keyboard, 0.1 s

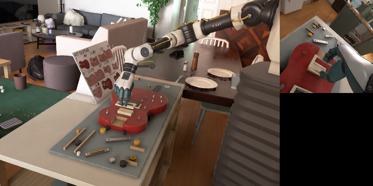R -23 491 1020, -1 100 0, -30 0 -95, 33, tips 15 23 124, 24 69 125, 6 71 125, -10 42 56, -22 42 51. Base. Camera 604, 3 40 92, 100 -9 0

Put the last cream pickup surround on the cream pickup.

> d1 f5 w1 x15
